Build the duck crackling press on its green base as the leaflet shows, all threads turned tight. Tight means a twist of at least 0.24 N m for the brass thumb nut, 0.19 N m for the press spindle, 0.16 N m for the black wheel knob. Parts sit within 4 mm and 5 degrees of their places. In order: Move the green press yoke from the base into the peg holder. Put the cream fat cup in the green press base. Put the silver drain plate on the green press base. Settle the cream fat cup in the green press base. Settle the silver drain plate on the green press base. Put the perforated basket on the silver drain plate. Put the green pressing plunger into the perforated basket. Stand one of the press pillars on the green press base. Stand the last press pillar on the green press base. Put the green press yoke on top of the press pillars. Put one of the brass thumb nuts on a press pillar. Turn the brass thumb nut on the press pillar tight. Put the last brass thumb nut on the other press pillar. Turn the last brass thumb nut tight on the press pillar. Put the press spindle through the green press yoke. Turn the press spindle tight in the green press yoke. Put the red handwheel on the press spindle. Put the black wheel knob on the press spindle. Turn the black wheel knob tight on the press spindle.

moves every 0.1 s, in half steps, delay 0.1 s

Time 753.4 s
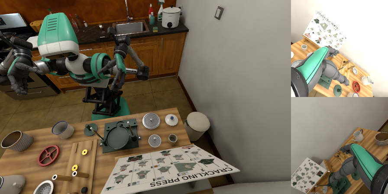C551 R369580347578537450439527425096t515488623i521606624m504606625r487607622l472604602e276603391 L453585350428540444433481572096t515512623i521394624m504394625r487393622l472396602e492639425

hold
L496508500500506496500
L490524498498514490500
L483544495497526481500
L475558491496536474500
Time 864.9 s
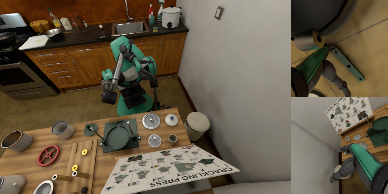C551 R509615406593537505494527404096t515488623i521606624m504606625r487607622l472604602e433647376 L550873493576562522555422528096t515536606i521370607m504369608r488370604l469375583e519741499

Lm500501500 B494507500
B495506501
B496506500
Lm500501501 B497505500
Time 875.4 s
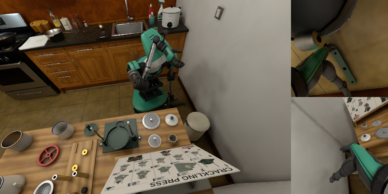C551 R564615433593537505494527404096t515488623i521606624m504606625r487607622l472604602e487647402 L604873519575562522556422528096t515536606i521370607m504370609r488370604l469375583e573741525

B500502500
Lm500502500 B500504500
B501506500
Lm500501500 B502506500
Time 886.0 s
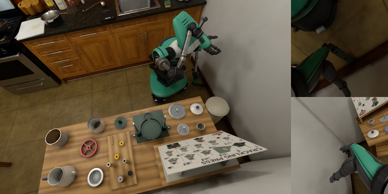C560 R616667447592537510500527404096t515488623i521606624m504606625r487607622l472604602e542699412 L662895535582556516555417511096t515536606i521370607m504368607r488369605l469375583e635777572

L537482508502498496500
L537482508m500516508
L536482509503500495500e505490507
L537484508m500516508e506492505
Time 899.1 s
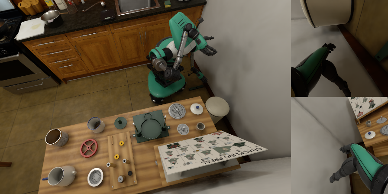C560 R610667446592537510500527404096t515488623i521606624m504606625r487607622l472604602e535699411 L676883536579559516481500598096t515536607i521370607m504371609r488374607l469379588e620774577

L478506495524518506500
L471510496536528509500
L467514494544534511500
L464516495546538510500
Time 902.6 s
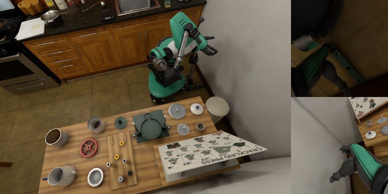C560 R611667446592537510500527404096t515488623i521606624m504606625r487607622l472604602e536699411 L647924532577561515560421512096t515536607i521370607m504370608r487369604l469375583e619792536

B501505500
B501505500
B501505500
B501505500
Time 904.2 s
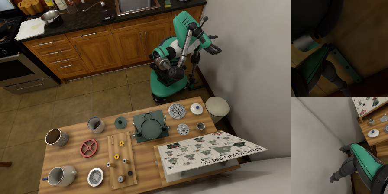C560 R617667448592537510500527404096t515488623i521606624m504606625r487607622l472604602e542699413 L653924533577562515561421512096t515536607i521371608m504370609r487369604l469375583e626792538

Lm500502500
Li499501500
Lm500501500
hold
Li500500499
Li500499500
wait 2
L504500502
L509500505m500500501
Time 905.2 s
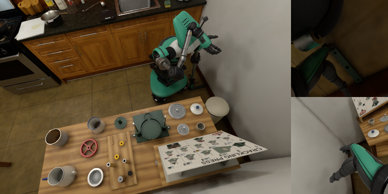C560 R617667448592537510500527404096t515488623i521606624m504606625r487607622l472604602e542699413 L653924533577562515560421512096t515536607i521370607m504370608r487369604l469375583e626792538

L517500506
L522498509m500501501
L521498506
L519498507
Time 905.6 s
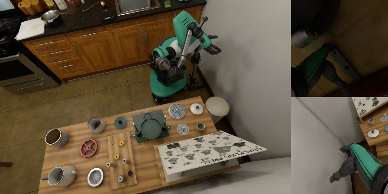C560 R617667448592537510500527404096t515488623i521606624m504606625r487607622l472604602e542699413 L655924534577562515561422512096t515536607i521369607m504368608r487369604l469375583e627792538

L517498506i501502501m500504502
L517498506i501503501
L515492506i501504502m500506503
L513482505i501505503r501501501
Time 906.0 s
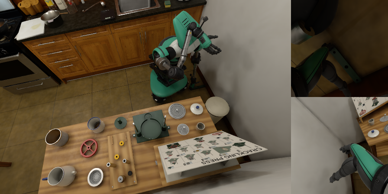C560 R617667448592537510500527404096t515488623i521606624m504606625r487607622l472604602e542699413 L657925535576563515562422513096t515536607i521367605m504366606r487368603l469375583e627792537

L512472506i501506504m500507504r501502501
L512466506m500508505r501502502
L513464505i500507505m500509505
L515462506i500507505m500510505r500502502
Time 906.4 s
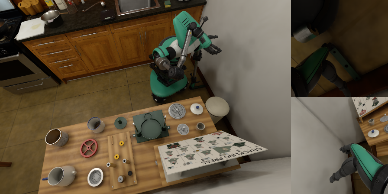C560 R617667448592537510500527404096t515488623i521606624m504606625r487607622l472604602e542699413 L657920535576563515562422513096t515536607i521368605m504366606r488368604l469375583e633789547

L517464506i500507506m500510506
L517466506r500502501
L520466506i500507505m500510505
L520466508504500493500m500510506
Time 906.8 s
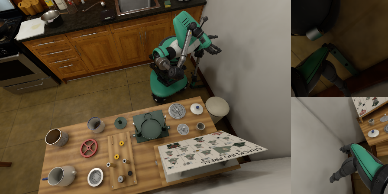C560 R617667448592537510500527404096t515488623i521606624m504606625r487607622l472604602e542699413 L657913535576564514562423513096t515536607i521369606m504368607r487369605l469375583e639785555

L521466506503500490500m500510505
L521468506504500488500m500510505
L521468506505500487500i500506504r500499499
L521468506505500487500m500511505
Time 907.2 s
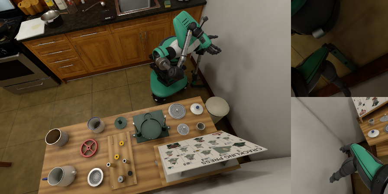C560 R617667448592537510500527404096t515488623i521606624m504606625r487607622l472604602e542699413 L658907535577562515561422512096t515536607i521370607m504368608r487370605l469375583e643781561

L523468507505500487500
L526468507m501511505
L527470509504500488500
L529470508504500488500
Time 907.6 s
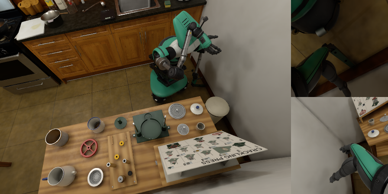C560 R617667448592537510500527404096t515488623i521606624m504606625r487607622l472604602e542699413 L660900535579560515559420512096t515536607i521372608m503369608r487369604l469375583e646777564

L532470507504500488500
L534472508i501503502
L536474509
L537474510504498493500m501511506
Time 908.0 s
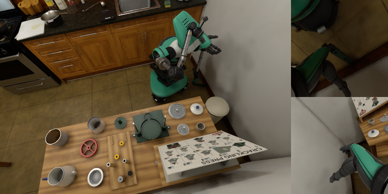C560 R617667448592537510500527404096t515488623i521606624m504606625r487607622l472604602e542699413 L663894536580559515558419511096t515536607i521372608m503369607r487369604l469375583e650772567

L539476511503500495500i501502501
L537478510503500495500
L536480509i500501500m502511506
L532484507i500499500m502511507
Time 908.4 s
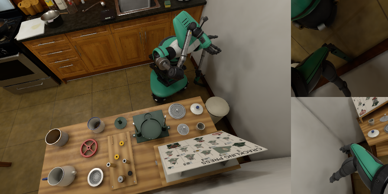C560 R617667448592537510500527404096t515488623i521606624m504606625r487607622l472604602e542699413 L667889537578561515559420512096t515536607i522373609m504369607r487369604l469375583e655767569

L528488507
L523494507i500499500
L521498506i500499499m501513507
hold
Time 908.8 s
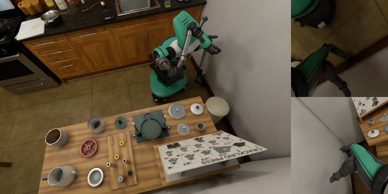C560 R617667448592537510500527404096t515488623i521606624m504606625r487607622l472604602e542699413 L670885537578561515560421512096t515536607i522372608m504368607r487369604l469375583e657764570

Li499499499
hold
Lm502513507
hold
Lm502514507
hold
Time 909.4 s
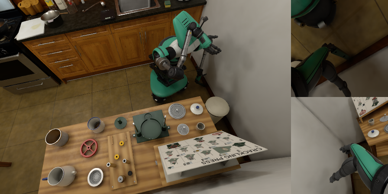C560 R617667448592537510500527404096t515488623i521606624m504606625r487607622l472604602e542699413 L670885537578561515560421512096t515536607i521371607m504369607r487369604l469375583e658763570

Lm501513508
L519498507
L525494508505500487500
L531488509
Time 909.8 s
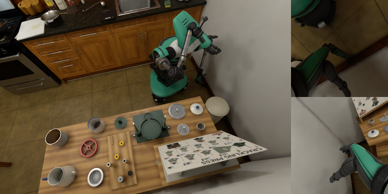C560 R617667448592537510500527404096t515488623i521606624m504606625r487607622l472604602e542699413 L670884537578561515560421512096t515536607i521371607m504370608r487369604l469375583e658763570

L536484509506500485500
L536482509506500480500
L535482511507500477500
L536482509507500477500m501510506
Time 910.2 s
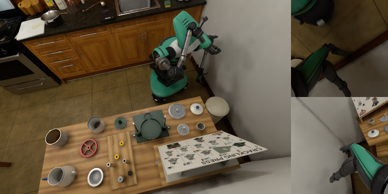C560 R617667448593537510500527404096t515488623i521606624m504606625r487607622l472604602e542699413 L673880538580558515556418512096t515536607i521371607m504373609r487369604l469375583e660760570

L536482509508500475500m501507505
L533482510507500474500m501501503
L529484510507498474500m501495501
L525484508507498474500m501490499
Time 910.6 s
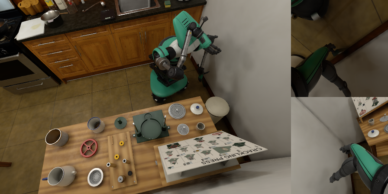C560 R617667448592537510500527404096t515488623i521606624m504606625r487607622l472604602e542699413 L679875539586548516547412510096t515536607i521371607m505385614r487369604l469375583e661759571

L521486506506500476500m500487497
L520486506507500477500m500484495
L520488506506500479500m500483494
L522488505505500478500m501483493
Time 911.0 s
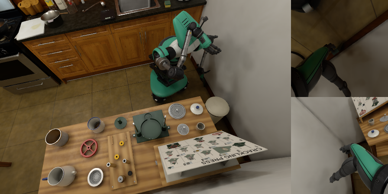C560 R617667448592537510500527404096t515488623i521606624m504606625r487607622l472604602e542699413 L683871540592535518534406507096t515536607i521371607m504380613r487369604l469375583e660759572

L526488507505500478500m500483493
L528492507506500479500m500483492
L529494508506500479500m500484492
L528496507505500478500m500483491
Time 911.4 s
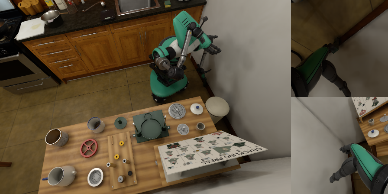C560 R617667448593537510500527404096t515488623i521606624m504606625r487607622l472604602e542699413 L688867541596523518522403505096t515536607i521371607m504375611r487369604l469375583e659760572

L526498507504500479500m500483491
L521500506505500482500m500482490
L520502506506500485500
L513504505504500488500m500482489
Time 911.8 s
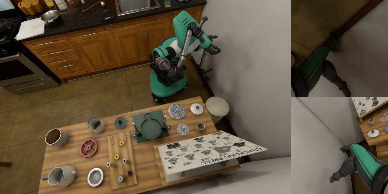C560 R617667448592537510500527404096t515488623i521606624m504606625r487607622l472604602e542699413 L693865542598510519510401502096t515536607i521371607m504372610r487369604l469375583e657763571

L507506504502500492500m500482489
L504500500m500505502
Lm500512507
Lm500512507
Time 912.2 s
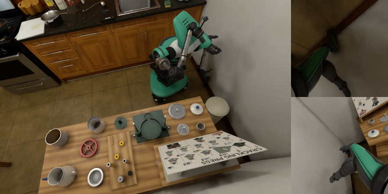C560 R617667448592537510500527404096t515488623i521606624m504606625r487607622l472604602e542699413 L695865542598505519505400501096t515536607i521370607m504360603r487369604l469375583e656765570

Lm500507504
hold
hold
Lr497502504
hold
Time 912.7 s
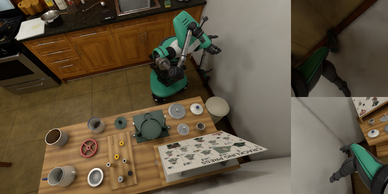C560 R617667448592537510500527404096t515488623i521606624m504606625r487607622l472604602e542699413 L695865542598505519505400501096t515536607i521370607m504369608r487369604l469375583e656765570

Lr497500503
Lr499497500
Lr499495498
Lr499495497
Lr499495497
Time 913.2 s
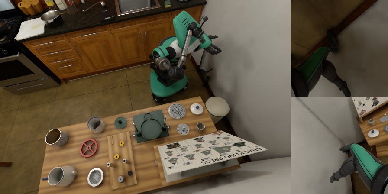C560 R617667448592537510500527404096t515488623i521606624m504606625r487607622l472604602e542699413 L695865542598505519505400501096t515536607i521370607m504369608r484367607l469375583e656765570

Lr500495497
Lr500495497
Lr500496497
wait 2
L498498499
L496496495
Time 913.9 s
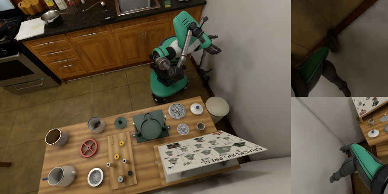C560 R617667448592537510500527404096t515488623i521606624m504606625r487607622l472604602e542699413 L695865542598505519505400501096t515536607i521370607m504369608r483358601l469375583e656765570

L497494496
L498494499
hold
L500498500
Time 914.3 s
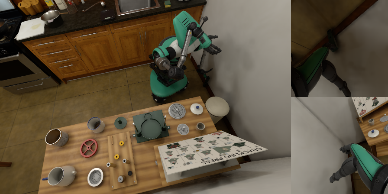C560 R617667448592537510500527404096t515488623i521606624m504606625r487607622l472604602e542699413 L694864542598505519505400501096t515536607i521370607m504369608r483358601l469375583e656765570

hold
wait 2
L496496500
L489490499
L481486497
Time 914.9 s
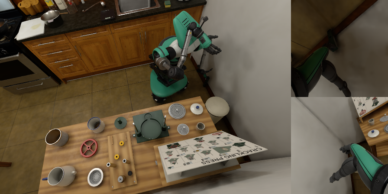C560 R617667448592537510500527404096t515488623i521606624m504606625r487607622l472604602e542699413 L694864542598505519505400501096t515536607i521370607m504370608r483358601l469375583e656764570

L473484495497498501500
L460486491484494501500
L452488489470490501500
L455496488460486504500
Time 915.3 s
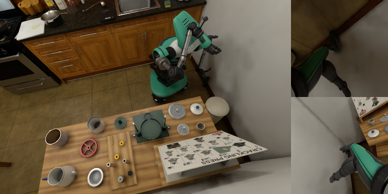C560 R617667448592537510500527404096t515488623i521606624m504606625r487607622l472604602e542699413 L688861540598507520506400506096t515536607i521370607m504370608r483358601l469375583e656763572

L465504489454484506500
L481516493453482505500
L496524495451482504500
L502528496451484504500
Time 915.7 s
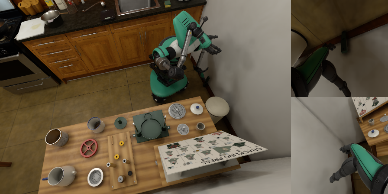C560 R617667448592537510500527404096t515488623i521606624m504606625r487607622l472604602e542699413 L681862539595518527507407537096t515536607i521370607m504370608r483358601l469375583e655761575

L504528497451484504500
L502530496453484505500
L504528497453484505500
L504528497451484504500
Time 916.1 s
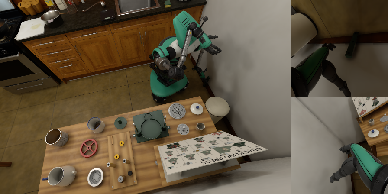C560 R617667448592537510500527404096t515488623i521606624m504606625r487607622l472604602e542699413 L681869538590531530503426568096t515536607i521370607m504370608r483358601l469375583e653761577

L504528497451482504500
L502528496451482504500e480518499
L501528498451484504500
L503528499451484504500
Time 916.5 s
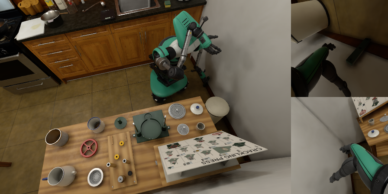C560 R617667448592537510500527404096t515488623i521606624m504606625r487607622l472604602e542699413 L682875537585544528495454589096t515536607i521371607m504370608r483358601l469375583e648764578

L504528497453484505500
L504526497457486505500
L503522499464488504500
L500514500474490502500
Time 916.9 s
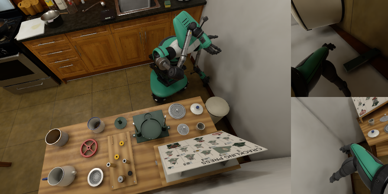C560 R617667448592537510500527404096t515488623i521606624m504606625r487607622l472604602e542699413 L682882536581555520486486598096t515536607i521371607m504370608r483358601l469375583e643769577

L498510499481494502500
L500504500490496502500
L500502500
L500500500500500500500
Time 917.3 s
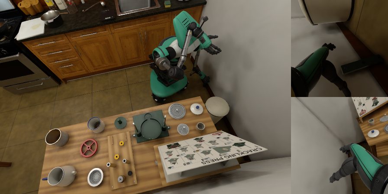C560 R617667448592537510500527404096t515488623i521606624m504606625r487607622l472604602e542699413 L682884536579559516481500598096t515536607i521371607m504370608r483358601l469375583e641773575

hold
hold
hold
Lt500498502i499503503m499507503r500502502
Lt500491508i497510509m499539507r500520513l500507508
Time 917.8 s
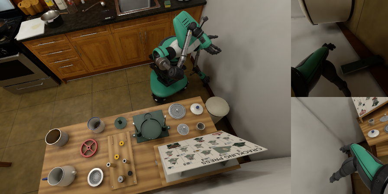C560 R617667448592537510500527404096t515488623i521606624m504606625r487607622l472604602e542699413 L682884536579559515481500598096t515536607i521371607m504370608r483358601l469375583e641773574

Lt501484513i495518514m500572490r503571515l504542522
Lt500479513i496520513m502573467r506595481l508576507
Lt501484509m503546460r506575454l509575471
Lt500491504i499508503r503532455l506544458
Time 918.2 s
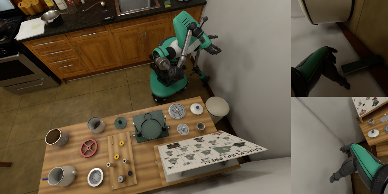C560 R617667448592537510500527404096t515488623i521606624m504606625r487607622l472604602e542699413 L682884536579559516481500598085t515518620i516389622m505448591r488446603l475436601e641773574

Lm501504491r501505479l502511469
Lm500501498
Lr501500498l500499496
Lr500500498
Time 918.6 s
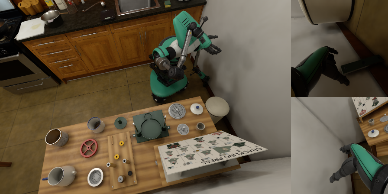C560 R617667448592537510500527404096t515488623i521606624m504606625r487607622l472604602e542699413 L682884536579559516481500598072t515513623i515394623m506457575r490460569l478461560e641773574

Lr500500498
Lr500499497
Lr500500498
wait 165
L505500503t500499500i500504501
L512502506t500493501i500514502
L518504509t500488501i500518502
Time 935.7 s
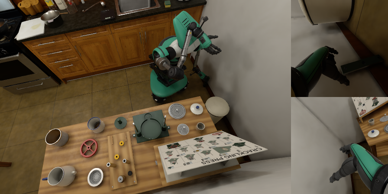C560 R617667448592537510500527404096t515488623i521606624m504606625r487607622l472604602e542699413 L683885536579559516481500598071t516512623i515395624m506457575r490460566l478461560e641773574

L522504509t500485501i500515501
L524506510t500486500i500511500
L524506510t500488500i500505500
L522508509t500493500i500503500
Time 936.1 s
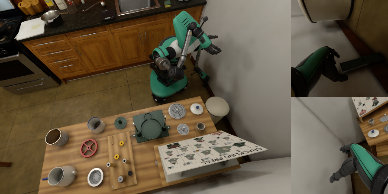C560 R617667448592537510500527404096t515488623i521606624m504606625r487607622l472604602e542699413 L687886538579559515481500598046t515496624i515415625m506457575r490460566l478461560e642773573

L524510506t500495500i500505500r500500499
L521510504t500487499i501515499m500500497r500500498l501500498
L516508504500498500500t500497500i500503500m500500499r500499500l500500499
L512506504t499502500i499495500
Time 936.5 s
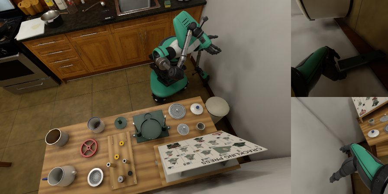C560 R617667448592537510500527404096t515488623i521606624m504606625r487607622l472604602e542699413 L692888539579559515481500598032t516487624i515423625m506457574r490460566l479461560e642775571

L508506502i499491500m500500502r500500501l500500501
Lt500504500
hold
hold
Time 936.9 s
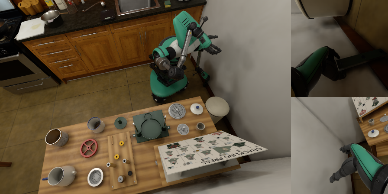C560 R617667448592537510500527404096t515488623i521606624m504606625r487607622l472604602e542699413 L694889540579559516480500598036t515488624i515418625m506457574r490460566l479461560e642776569

Lt500493500i500506500
Lt500487500i500512500
Lt500487500i500512500
Lt500490500i500512500
Lt500501500i500501500
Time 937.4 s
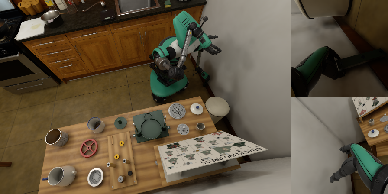C560 R617667448592537510500527404096t515488623i521606624m504606625r487607622l472604602e542699413 L694889540579559516480500598021t515478624i515428625m506457574r490460566l479461560e642776569

Lt501493498i502509498m500500498r500500498l500500499
Lt502483495i503517495m500500497r500500497l501500497
Lt502478493i503522493m500500497r500500497
Lt501479494m500500497r500500497l501499497
